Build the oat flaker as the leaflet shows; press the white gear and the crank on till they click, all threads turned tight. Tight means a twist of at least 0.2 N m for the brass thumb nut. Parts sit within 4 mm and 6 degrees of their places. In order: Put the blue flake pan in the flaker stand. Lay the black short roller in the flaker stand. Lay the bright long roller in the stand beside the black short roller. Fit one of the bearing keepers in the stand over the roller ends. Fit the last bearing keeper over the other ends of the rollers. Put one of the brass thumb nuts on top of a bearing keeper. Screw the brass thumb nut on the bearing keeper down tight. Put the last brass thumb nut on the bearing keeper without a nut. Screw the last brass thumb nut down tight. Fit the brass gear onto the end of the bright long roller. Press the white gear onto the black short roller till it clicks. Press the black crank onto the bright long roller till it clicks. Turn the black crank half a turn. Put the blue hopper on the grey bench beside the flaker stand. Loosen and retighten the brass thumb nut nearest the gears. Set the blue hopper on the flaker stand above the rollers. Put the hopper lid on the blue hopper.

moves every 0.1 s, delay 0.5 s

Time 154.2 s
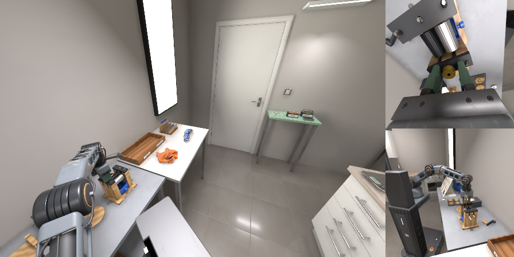C529 R378647376500600500587500450035e417583303 E370529

hold
hold
hold
hold
R502500498500504499500
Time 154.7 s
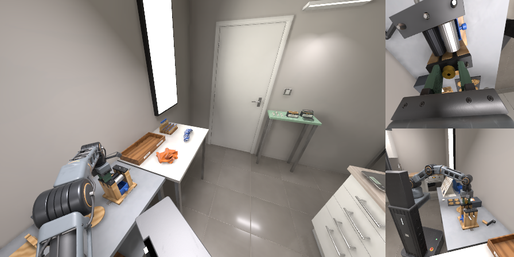C529 R378647376500600500588500452035e417583303 E370529

R501500498500523500500
R501500498499544500500
R501500498499555500500
R501499499500558500500
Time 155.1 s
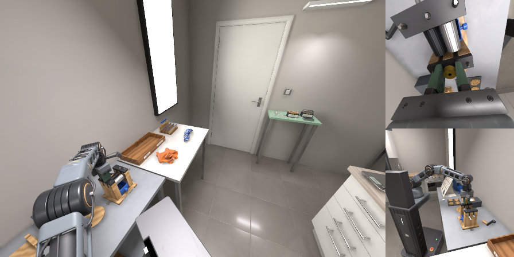C529 R377647376500600500587500452025e417584303 E370529

R500499499500558500500
R500499499500558500500
R500499499500557500500
R500499500500557500500
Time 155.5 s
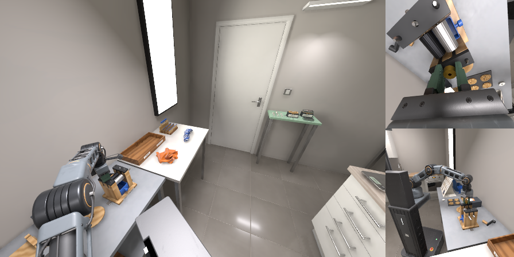C529 R377647376500600500559500420025e417583303 E370529

R500499500500557500500
R500499500500557500500
R500499500500557500500
R500499500500557500500
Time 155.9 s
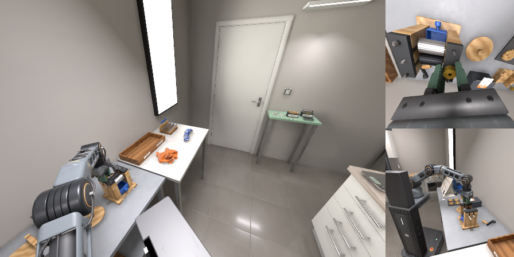C529 R377647376500600500478500402025e417583303 E370529

R500499501500557500500
R500499501500557500500
R501499501500557500500
R501499501500557500500
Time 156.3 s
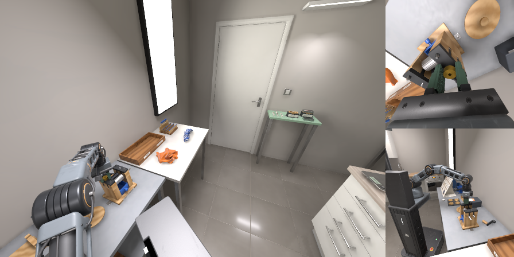C529 R377648375500600500412500452025e417583303 E370529

R501499500500558500500
R501499500500558500500
R501499500500558500500
R502499500500557499500
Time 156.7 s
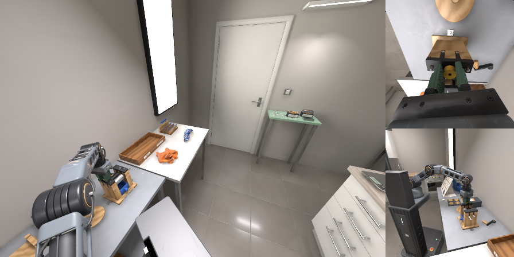C529 R377648376500600500406500533025e417583303 E370529

R502499500500557499500
R502499500500557500500
R502499499500558500500
R502499499500554499500
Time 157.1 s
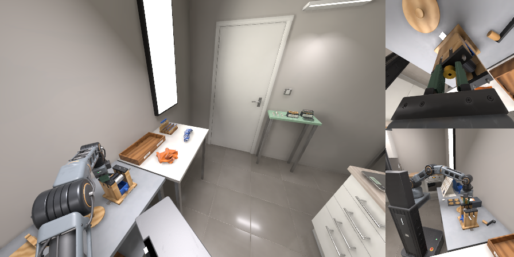C529 R377648375500600500463500593025e417583303 E370529

R502499499500533499500
R502499499500512499500
hold
hold
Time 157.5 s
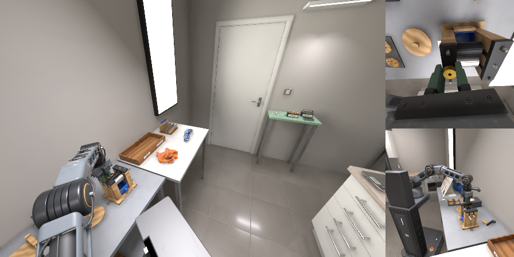C529 R377648376500600500545500589025e417584303 E370529

R502499499500500500510
R502499499500500500509
hold
hold
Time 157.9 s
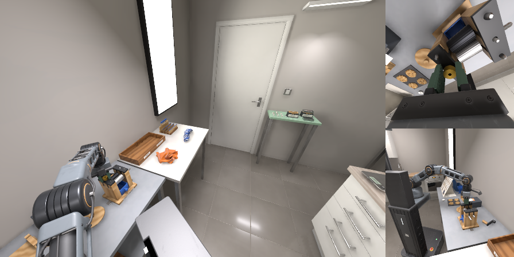C529 R377648376500600500576500565025e417584303 E370529

hold
hold
R500500499500496500500
R500500499500476500500
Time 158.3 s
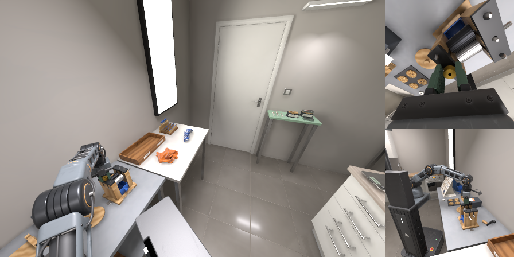C529 R377647376500600500577500564032e417583303 E370529

R500500500500455500500
R500500500500445500500
R501499500500443500500
R501499499500443500500
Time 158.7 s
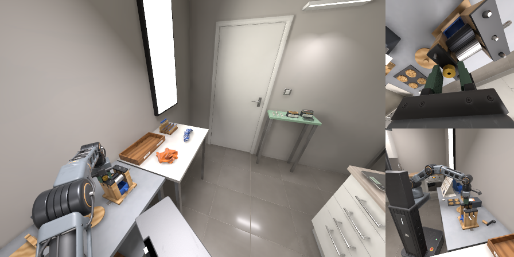C529 R377647376500600500575500566034e417583303 E370529

R501500500500443500500
R500500500500442500500
R500500500500443500500
R500499500500443500500
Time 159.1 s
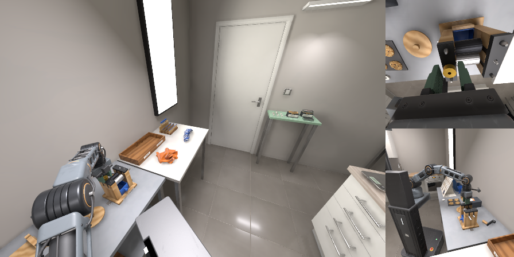C529 R377647376500600500522500598034e417583303 E370529

R500499500500443500500
R500500500500443500500
R500500500500443500500
R500500500500444500500
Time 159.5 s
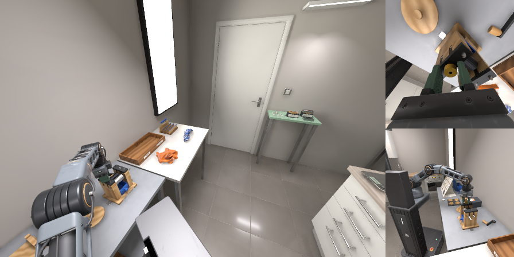C529 R378647375500600500433500574034e418583302 E370529

R500500500500443500500
R500500499500443500500
R500500499500442500500
R500499500500443500500
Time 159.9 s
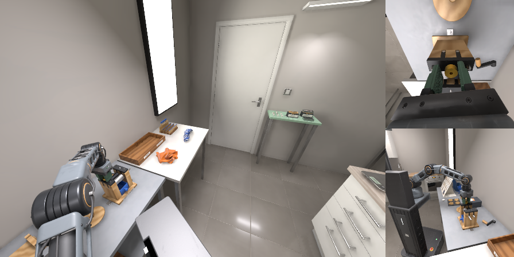C529 R378647375499600500400499499034e418583302 E370529

R500499500500443499500
R500500500500443499500
R500500500500443500500
R500500500500442500500
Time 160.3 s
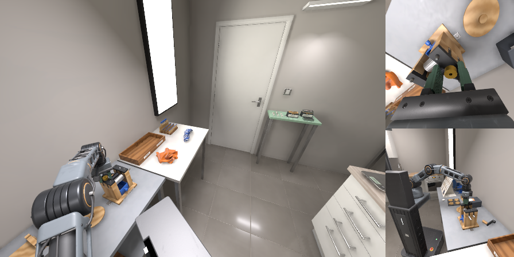C529 R378647375499600500434499425034e418583303 E370529

R500500500500442500500
R500500499500442500500
R500500500499447500500
R500499500500467500500
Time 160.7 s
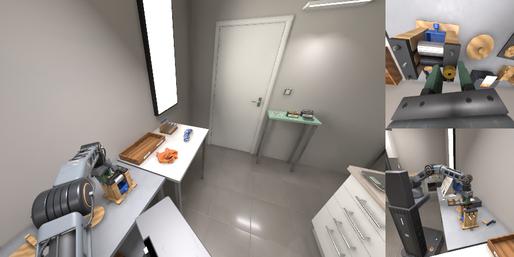C529 R378647375500600500512500401034e417583303 E370529

R500500500500488500500
hold
hold
R500500500500500500485
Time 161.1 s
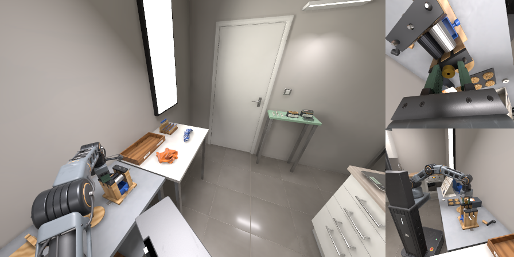C529 R378647375500600500582500442034e417583303 E370529

hold
hold
hold
hold
hold
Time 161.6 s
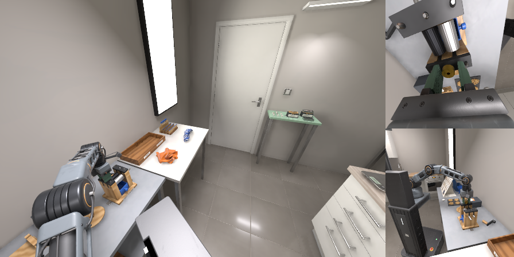C529 R378647375500600500588500452034e417583303 E370529

R502500499500504500500
R502500499500524500500
R502500499500545500500
R502500499500556500500
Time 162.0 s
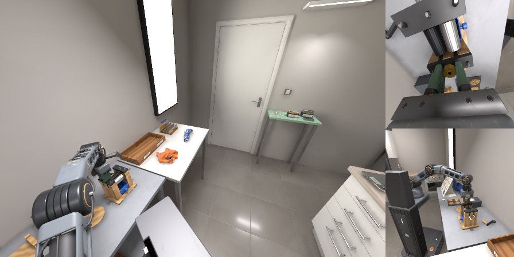C529 R377647376500600500588500452025e417583303 E370529

R501500499499557500500
R501500500499557500500
R501500500500558499500
R501500500500558499500
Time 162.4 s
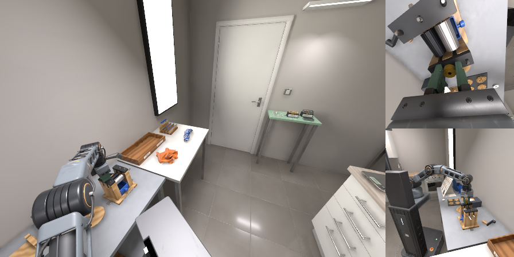C529 R377647376500600500567500426025e417583303 E370529

R501500500500558500500
R501500500500557500500
R501500500500558500500
R501500500500557500500
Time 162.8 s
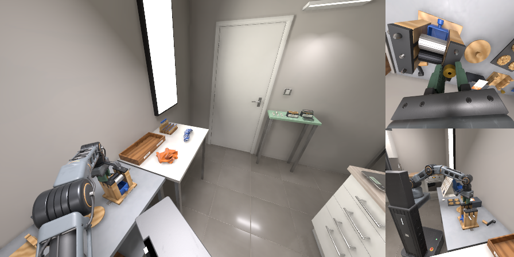C529 R377647376500600500490500401025e417583303 E370529

R501501500500557500500
R501501500500557500500
R501501500500557500500
R501501500500557500500
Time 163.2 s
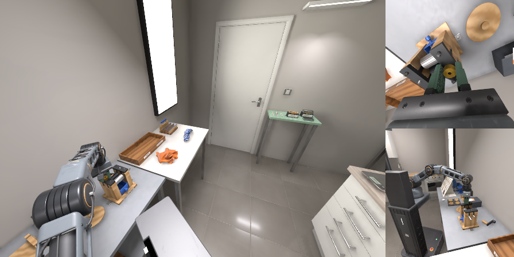C529 R377647376500600500418500443025e417583303 E370529

R501501500500558500500
R501501500500558500500
R501501500500557500500
R501501500500557500500
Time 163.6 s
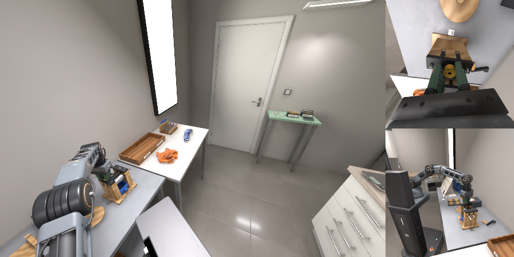C529 R377647376500600500403500523025e417583303 E370529

R501501500500557500500
R501501500500557499500
R501501500500557499500
R501501500500557500500
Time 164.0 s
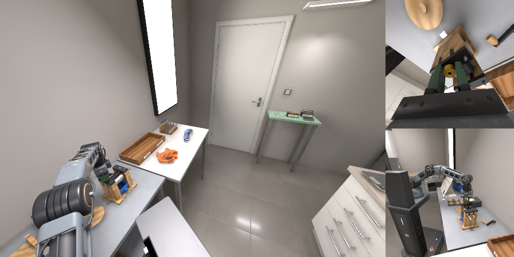C529 R377647376500600500444500583025e417583303 E370529

R501501500501553500500
R501501500500534500500
R501501500500513499500
hold
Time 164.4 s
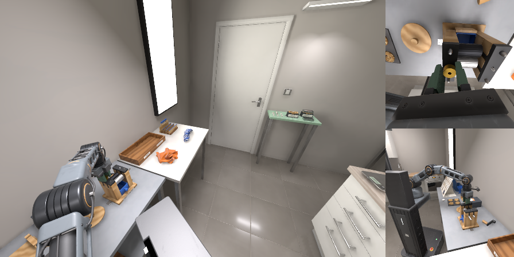C529 R377647376500600500535500594025e417584303 E370529

hold
R501501500500500500510
R501501500500500500509
hold
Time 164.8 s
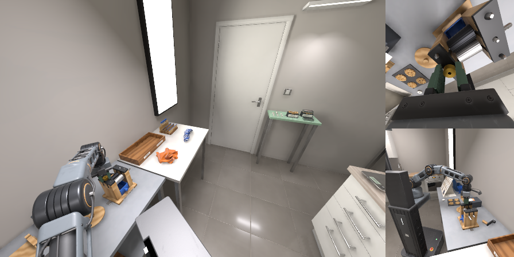C529 R377647376500600500576500565025e417584303 E370529

hold
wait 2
R500500500500496500500
R500500500500476500500
R500500500500455500500
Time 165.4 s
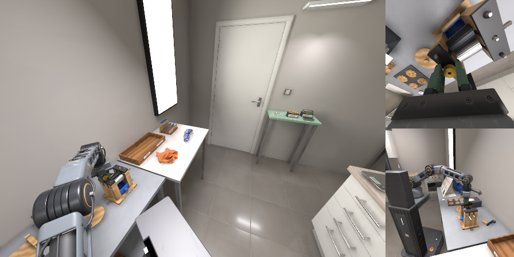C529 R377648376500600500577500564031e417584303 E370529

R500500500500445500500
R500500500500444500500
R500500500500443500500
R500499500500443500500
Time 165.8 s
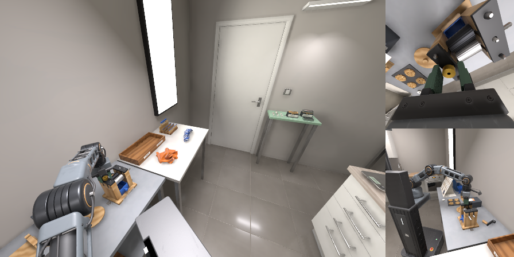C529 R377648376500600500572500569034e417584303 E370529

R500499500500443500500
R500500500500443500500
R500500500499442500500
R500500500499443500500
